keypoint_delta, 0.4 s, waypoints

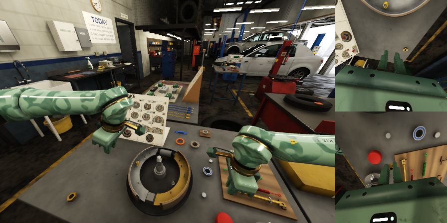R 214 418 195, 1 100 0, 25 0 97, 11. L -212 324 287, -36 93 10, -26 0 -97, 18. Base. Head 14 31. Camera 1394, 0 51 86, 100 0 0

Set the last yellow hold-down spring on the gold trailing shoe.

R375476549500501506498501497 L500500500500500500500500500 B500500500
